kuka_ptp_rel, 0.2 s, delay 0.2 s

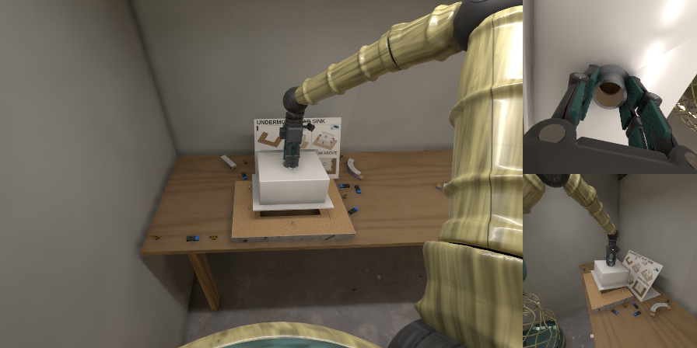R joints 133 36 20 95 -46 -58 -52, 760 -367 1070, -11 3 -99, -95 28 11, 40. Torso joints 752. Base. Head -19 41. Camera 132 -29 1609, 71 -24 -66, -32 -95 0

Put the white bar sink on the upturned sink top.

PTP_REL {A1 -0.50, A2 -0.14, A3 -0.06, A4 0.03, A5 -0.10, A6 0.57, A7 0.12}
GRIP(30.2)
